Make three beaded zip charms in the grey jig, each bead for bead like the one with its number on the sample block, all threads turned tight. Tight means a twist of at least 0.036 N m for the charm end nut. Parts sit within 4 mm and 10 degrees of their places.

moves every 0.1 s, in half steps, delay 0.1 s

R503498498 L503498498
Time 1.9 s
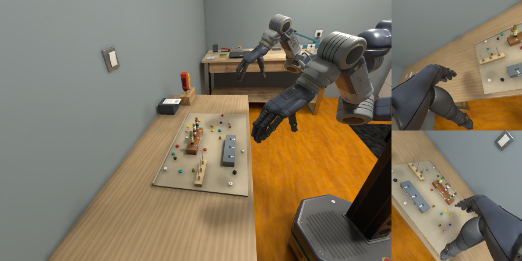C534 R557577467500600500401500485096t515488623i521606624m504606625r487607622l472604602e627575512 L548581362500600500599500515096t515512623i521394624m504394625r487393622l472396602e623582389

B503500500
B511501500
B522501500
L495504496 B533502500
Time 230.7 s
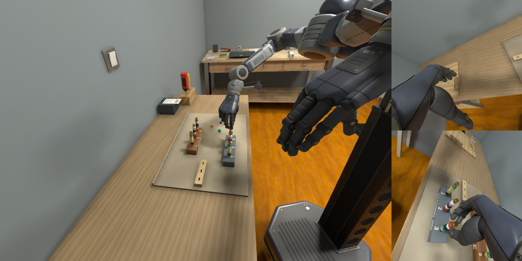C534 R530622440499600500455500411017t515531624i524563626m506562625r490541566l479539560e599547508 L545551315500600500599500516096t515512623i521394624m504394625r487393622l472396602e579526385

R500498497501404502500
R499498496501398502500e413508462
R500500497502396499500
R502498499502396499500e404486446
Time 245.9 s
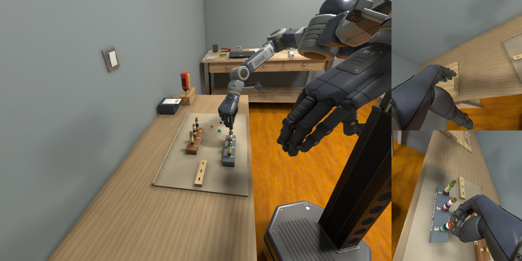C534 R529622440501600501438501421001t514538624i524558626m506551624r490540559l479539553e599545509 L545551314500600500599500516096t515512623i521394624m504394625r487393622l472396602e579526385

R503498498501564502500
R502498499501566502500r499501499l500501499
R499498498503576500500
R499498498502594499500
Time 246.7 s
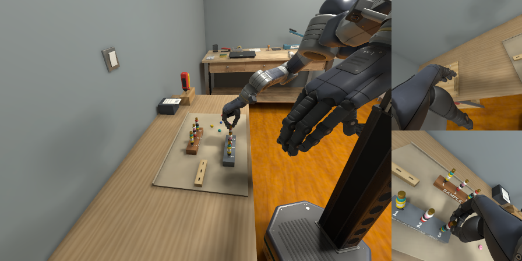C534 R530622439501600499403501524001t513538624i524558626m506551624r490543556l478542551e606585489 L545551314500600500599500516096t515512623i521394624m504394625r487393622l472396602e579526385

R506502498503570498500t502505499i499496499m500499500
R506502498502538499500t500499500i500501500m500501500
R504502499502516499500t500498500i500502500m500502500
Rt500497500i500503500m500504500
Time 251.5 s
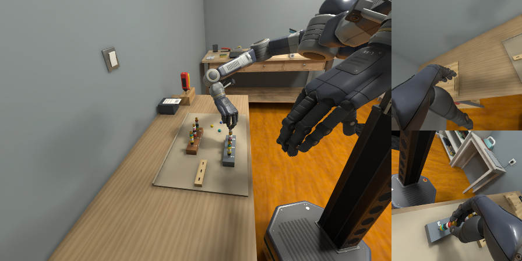C534 R528623440501600501554500416003t515537624i524556626m506554625r490540563l479539557e577554497 L545551314500600500599500516096t515512623i521394624m504394625r487393622l472396602e579526385

R504496499503602500500m500496499r500500497
R504498499503598500500t502511497r500500497l500500498e572482532
R504500499501588502500
R504498499500576500500r500501498l500500498
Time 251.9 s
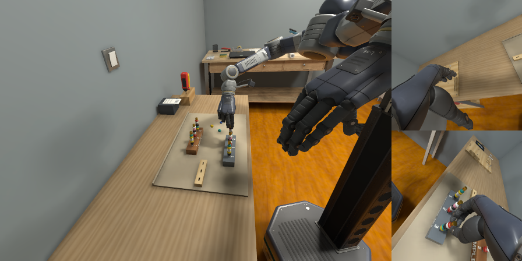C534 R529623440501600501468501405003t514537624i524556626m507554625r490540560l479540554e597553506 L545551315500600500599500516096t515512623i521394624m504394625r487393622l472396602e579526385

R505498496500568500500e526498506
R505500496500566500500t502510497r499501498l500501499e538544495
R505498496500570500500m499497499r499501499l500501499
R503498498502572499500t501512496
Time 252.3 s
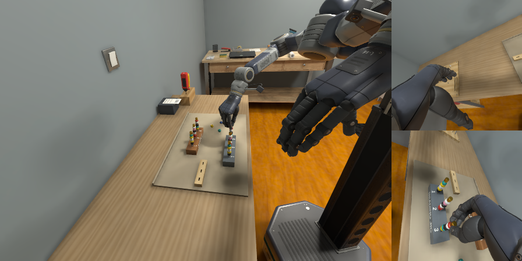C534 R530623440501600500424501435003t515536624i524556626m507553625r490541557l479540552e605554508 L545551314500600500599500516096t515512623i521394624m504394625r487393622l472396602e579526385

R503500498502580499500r500502499l500501499e525604452
R502500499503596500500m500497498
R502498499503608500500
R500498497503610500500
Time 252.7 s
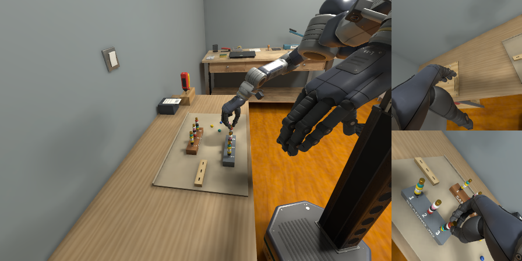C534 R530623440501600500400501492003t513537624i524556626m506553625r490543556l478542551e611576498 L545551315500600500599500516096t515512623i521394624m504394625r487393622l472396602e579526385

R500498497502604499500t504511497m500497499
R503502498503596498500t504510497
R508502497503570498500t502505499i499497499m500499500
R508502497503538498500t500501500i500501500m500501500
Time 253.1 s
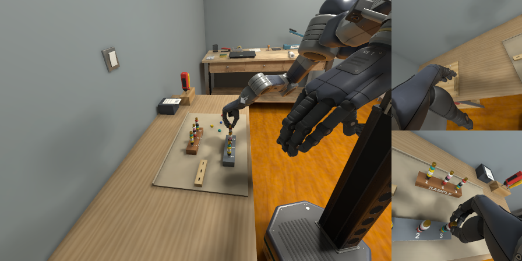C534 R529622439500600499424500565003t513537624i524556626m506553624r490543556l478542551e602594476 L545551314500600500599500516096t515512623i521394624m504394625r487393622l472396602e579526385

R504502499500516497500t500499500i500502500m500502500
Rt500498500i500503500m500503500
Rt500496500i500504500m500504500
R504500499502500499500t501494500i500506500m500507501r500499502l500499502
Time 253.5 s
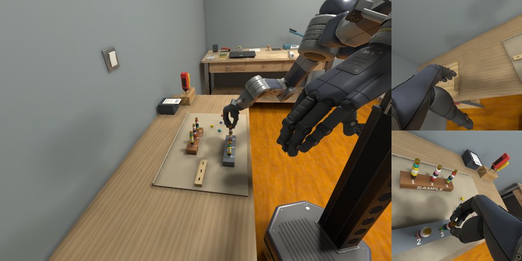C534 R530622439501600499437501577007t513535624i524559626m506555624r490543556l478542551e599597471 L545551314500600500599500516096t515512623i521394624m504394625r487393622l472396602e579526385

Rt501496500i500504500m500506501r500497504l500499503
Rt502498500m500505501r500498506l501497504
Rr500499504l501499505
R502498499500496500500
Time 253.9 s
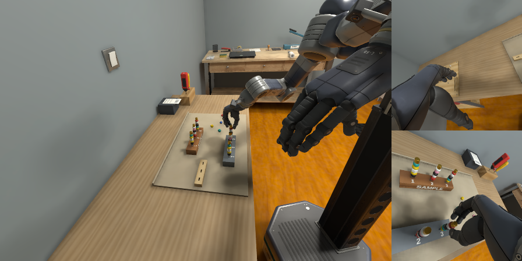C534 R530622439501600500437501577018t514530624i524564626m506562625r490540560l478540554e598596471 L545551314500600500599500516096t515512623i521394624m504394625r487393622l472396602e579526385

R503500500500486503500r500500502l500500503
R504500502501468504500r500500502
R504498502501442502500r500500502l500500502e542476554
R503498500500422500500r500500502
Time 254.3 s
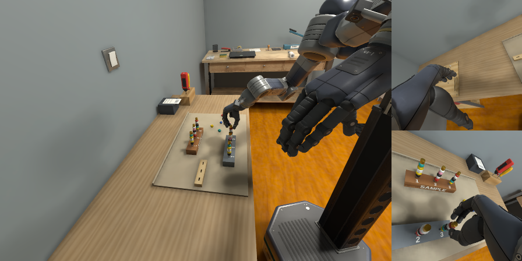C534 R530623439500600500428500569018t515530624i524564626m506563625r490540563l478539558e602596474 L545551314500600500599500516096t515512623i521394624m504394625r487393622l472396602e579526385

R503498500500412500500r500500502e546438588
R503498500500410500500
R503498500499410498500
R500498500497412500500e504398576
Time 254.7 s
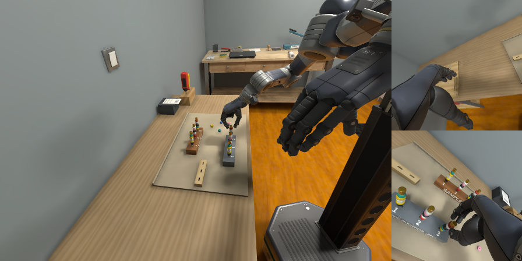C534 R530623440500600501401500512018t515530624i524564626m506563625r490540566l478540559e611583492 L545551315500600500599500516096t515512623i521394624m504394625r487393622l472396602e579526385

R499498498498422501500
R499496498498438501500
R499496498498466501500
hold
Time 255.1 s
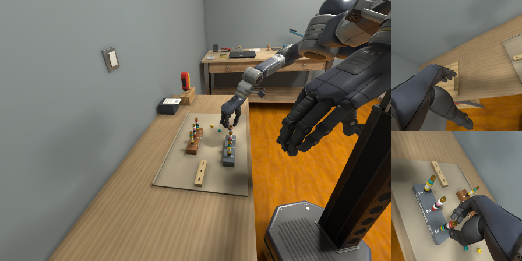C534 R530623440501600501411501455018t515530624i524564626m506563625r490540566l478540559e610563505 L545551315500600500599500516096t515512623i521394624m504394625r487393622l472396602e579526385

hold
R502496499500500500500t500505500i499493500m500495500
hold
Rt500505500i500493500m500495500
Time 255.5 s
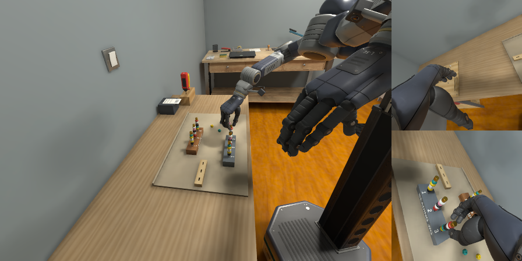C534 R530622440500600500413500451016t515531625i524563626m506563626r490540566l478540559e609561506 L545551314500600500599500516096t515512623i521394624m504394625r487393622l472396602e579526385

Rt500505500i500493500m500494500
Rt500500499i500498499
Rm500494500
Rt501504499i499494498m500499499
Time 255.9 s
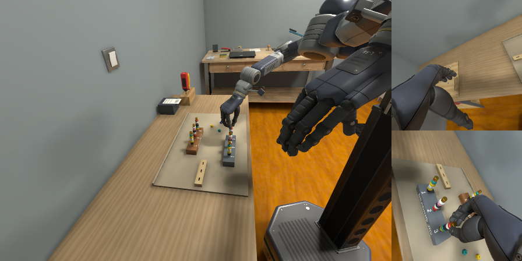C534 R530622440500600500413500451006t515535625i524556627m506555626r490540566l478540559e609561506 L545551314500600500599500516096t515512623i521394624m504394625r487393622l472396602e579526385

Rt501511498i499493499m500499499r500500499l501500499
Rt501514497i499492498m500498498r500500497l501500497
Rt501510497i499494498
R503500498500504500500t502509497i498492497r500500497
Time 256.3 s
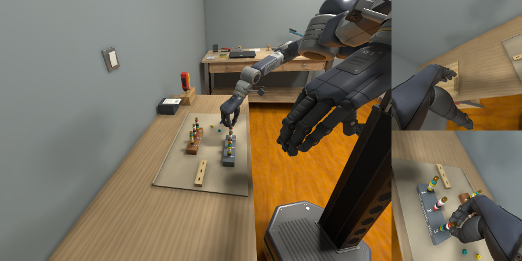C534 R530622440500600500413500451004t514536625i525555626m506555626r490540565l479540558e609561506 L545551314500600500599500516096t515512623i521394624m504394625r487393622l472396602e579526385

R503500498500522500500t502510497m500495498r500500497l500500498
R503500498500544500500m500496498l500500498
R503500498501566502500t502511497r500500497l500501498
R504500499501580502500t503513496m500495497r500501497l501501498
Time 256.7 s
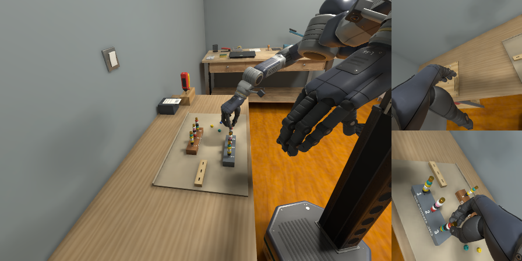C534 R530622440500600500406500467003t514536624i525554626m506555625r490540561l479540555e611568503 L545551314500600500599500516096t515512623i521394624m504394625r487393622l472396602e579526385

R503500498500584500500t504514496i498493498m500494497l500501498e485588429
R503500498502586499500t505514495m500492496r500501498l500501498
R502500496502586499500r500501498l500500498
R502500496500582500500i497492497l500501498
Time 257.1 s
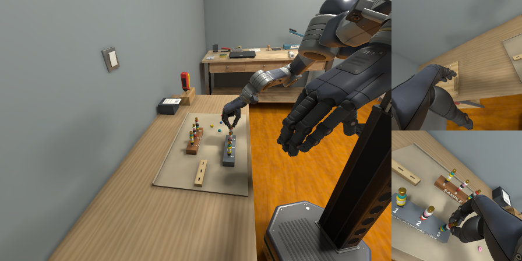C534 R530622440500600500404500528003t513537624i525554626m507556625r490541558l479541553e610587488 L545551314500600500599500516096t515512623i521394624m504394625r487393622l472396602e579526385

R505500496502566499500t506513496r499501499e457536435
R505500496502548499500
R503500498502532499500
R503500498502520499500t507513496i498494498m499493497r500501499
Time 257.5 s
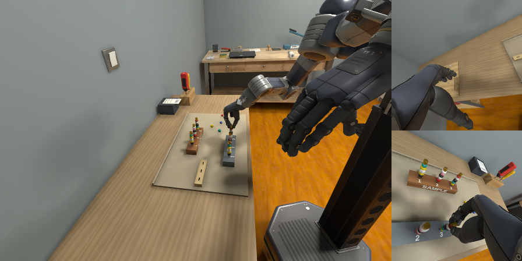C534 R530622439500600500427500568003t512536624i524553626m507556625r490542556l478542551e602596473 L545551314500600500599500516096t515512623i521394624m504394625r487393622l472396602e579526385

R503500498500510500500t507512497m499494498
Rt507513496m499493497
Rt507515495i498493497
Rm499492496
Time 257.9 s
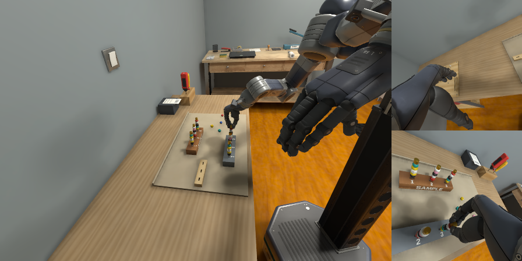C534 R530622439500600500437500578003t513536624i524554626m507556625r490543556l478542551e600597471 L545551314500600500599500516096t515512623i521394624m504394625r487393622l472396602e579526385

hold
Rt503507498i499496499m499496499
Rt499500500i500500501m501500500
Rt498498500i500502500m501502500
Rt498497500i500503500m501503500
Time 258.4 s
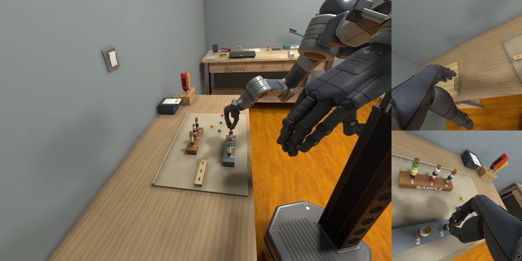C534 R530622439500600500437500578005t515535625i525554627m507557626r490543556l478542551e600597471 L545551314500600500599500516096t515512623i521394624m504394625r487393622l472396602e579526385

Rt499497500i500504500m500504500
Rt500493500i499512500m500508500r500499502l500499501
Rt501496500i499509499m499505500r500497503l501497503
Ri499506499r500498506l500499504
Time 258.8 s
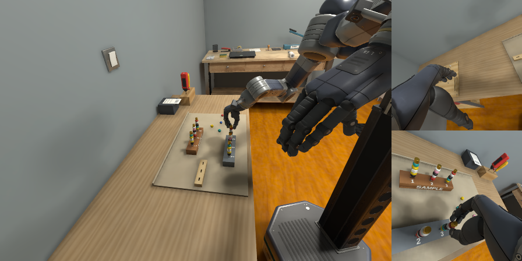C534 R530623439500600500437500578014t513531625i524559627m507562625r490543556l478542551e600597471 L545551314500600500599500516096t515512623i521394624m504394625r487393622l472396602e579526385

Ri500501499r500499504l500499503
Rr500500503l500499506
Ri500499500r500500502
Rr500500502
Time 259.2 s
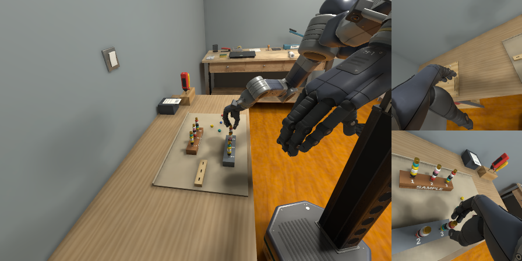C534 R530623439500600500437500578021t514529625i524565625m506564625r490540562l478539557e600597471 L545551314500600500599500516096t515512623i521394624m504394625r487393622l472396602e579526385

Rr500500502
Rr500500502
Rr500500502
R503498500500492500500r500500502l501500500
R504498502501480502500
R502496503501460502500e527484540
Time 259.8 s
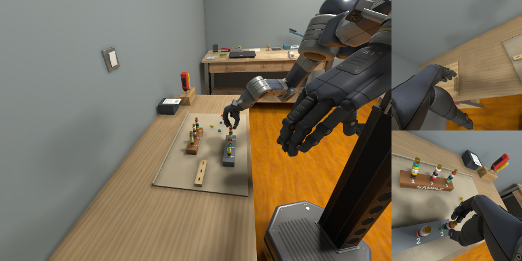C534 R530623439500600500435500576020t514529625i524564625m506564625r490540565l478539559e600597471 L545551314500600500599500516096t515512623i521394624m504394625r487393622l472396602e579526385

R501496502500434500500
R501498502500416500500e548448584
R503500500500412500500
R503498500500416500500
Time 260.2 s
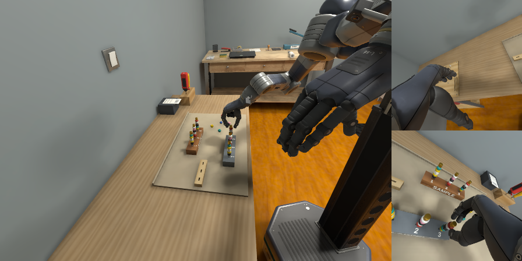C534 R530622440500600501408499539020t514529625i524564625m506564625r490540566l479539559e609590484 L545551314500600500599500516096t515512623i521394624m504394625r487393622l472396602e579526385

R502498499498426501500
R500498500498448501500
R499496498498476501500
hold
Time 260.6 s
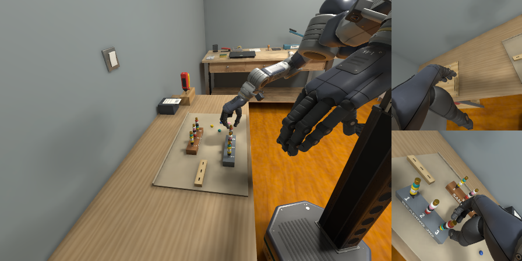C534 R530623440500600501401500487020t514529625i524564625m506564625r490540566l479539559e614576498 L545551315500600500599500516096t515512623i521394624m504394625r487393622l472396602e579526385

hold
Rt501506500i500495500m500495500
hold
Rt500506500i500495500m500495500
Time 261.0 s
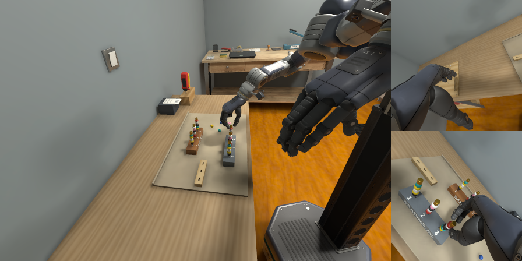C534 R530622440499600500401499484015t515532625i524562626m506562625r490540566l479539559e614575499 L545551314500600500599500516096t515512623i521394624m504394625r487393622l472396602e579526385

Rt500506500i500494500m500495500
Rt500505500i500494500m500495500
Rt500500499i500499500m500495500
Rm500494500
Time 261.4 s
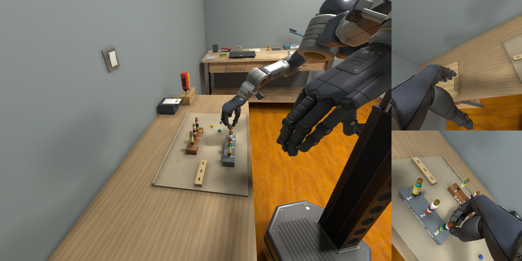C534 R530622440499600500401499484006t515536625i524558627m506556626r490540566l479539559e614575499 L545551314500600500599500516096t515512623i521394624m504394625r487393622l472396602e579526385

Rt501507498i499495498m500499499
Rt501513497i499492498m500499498r500500498l500500499
Rt501514497i499492498m500499498r500500497l501500497
R503498498500512500500m500497498
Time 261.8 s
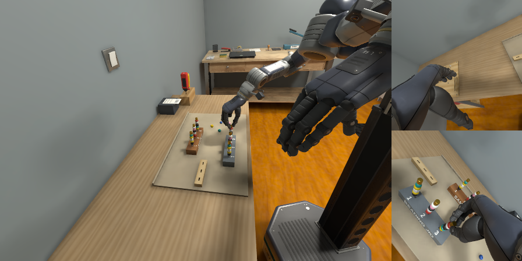C534 R530622440499600500401499484004t514537625i525557626m506555625r490540565l479539559e614575499 L545551314500600500599500516096t515512623i521394624m504394625r487393622l472396602e579526385

R503498498500530500500t502510497i498491497m499496498r500500497l501501497e494530477
R503500498502552499500r500500497l501500497
R503500498502570499500
R502498496500580500500t503511497i497491497m500497499r500500497l500500498
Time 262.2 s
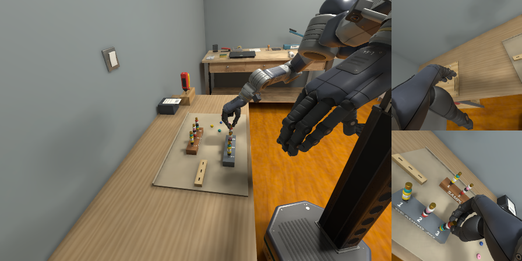C534 R530622440500600500401500514002t513538624i525557626m506554624r490540561l480539555e613582494 L545551315500600500599500516096t515512623i521394624m504394625r487393622l472396602e579526385

R502498496500582500500t504512496i497490496l500500498
R503500498500574500500t505514495m500496498r500501497e454544427
R503500498503558500500t507514496l500501498
R503500498503540500500t508513496
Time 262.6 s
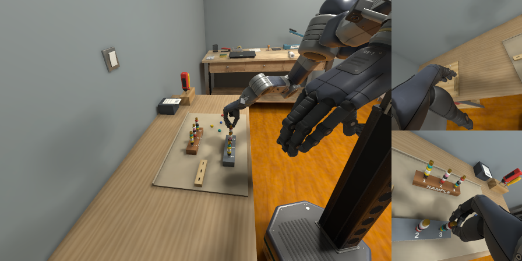C534 R530622440500600500424500565000t510540624i525556626m506554624r491540558l479539553e605595477 L545551314500600500599500516096t515512623i521394624m504394625r487393622l472396602e579526385

R504500499500526500500t509511496i497492497r499501499
R503498500500516500500t510508498i497493498m500497499l500501499
Rt510509497i497492497r499501499
Rt510511497i497490497m500496499r500501499
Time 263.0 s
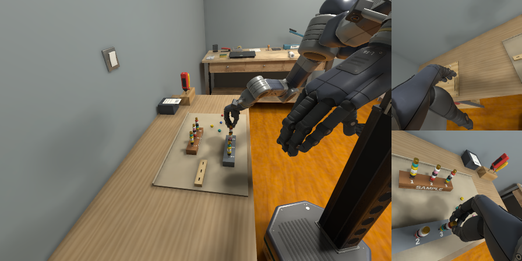C534 R530622440500600500437500577000t511540624i525556626m506554624r490541557l479540551e601597470 L545551314500600500599500516096t515512623i521394624m504394625r487393622l472396602e579526385

Rt510513496i497489496m500495498r500502499l500501500
hold
Rt504510497i498492497m500496498r500501500
Rt501504499i499497499m500499499r500499500
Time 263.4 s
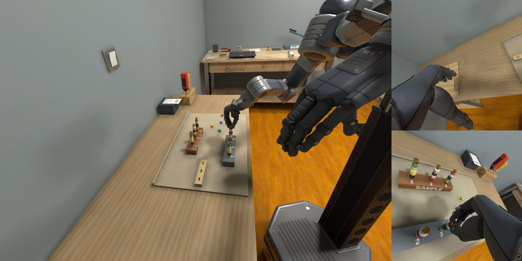C534 R530622440500600500437500577002t515538625i524556626m506554625r490543556l478542551e601597470 L545551314500600500599500516096t515512623i521394624m504394625r487393622l472396602e579526385

Rt499500500i500501500m500501500l500499500
Rt499498500i500503500m500503500
Rt500497500i499503500m500504500
Rt500496499i499504499m500505500
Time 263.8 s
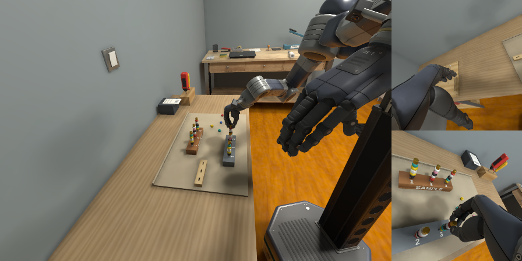C534 R530622440500600500437500577006t514537625i525559627m506556625r490542556l478541551e601597470 L545551314500600500599500516096t515512623i521394624m504394625r487393622l472396602e579526385

Rt501493499i500507499m500509500r500499504l500500503
Rt501494500i500505499m500506500l501499503
Rr500499507l501498506
Ri499500500l501499504
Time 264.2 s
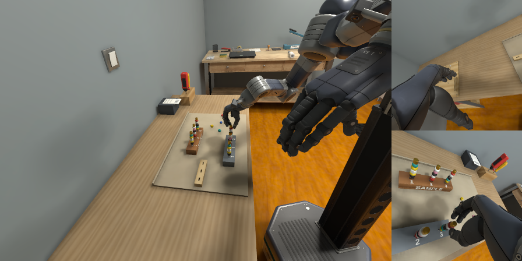C534 R530622440500600500437500578020t515530624i524565625m506564625r490541560l478540554e601597470 L545551314500600500599500516096t515512623i521394624m504394625r487393622l472396602e579526385

Rr500500504l500500503
Ri500499500r500500502l500500502
Rm501500500r500500502
hold
Rl501500501
R503498498r500500501
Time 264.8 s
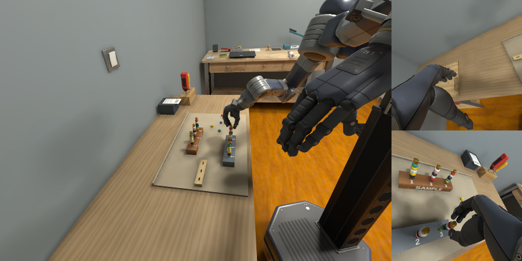C534 R530622440500600500437500578020t515529625i524564625m507564625r490540565l478539559e601597470 L545551314500600500599500516096t515512623i521394624m504394625r487393622l472396602e579526385

R502484496
R500470493500496500500
R497470475500488500500
R494478455500480500500
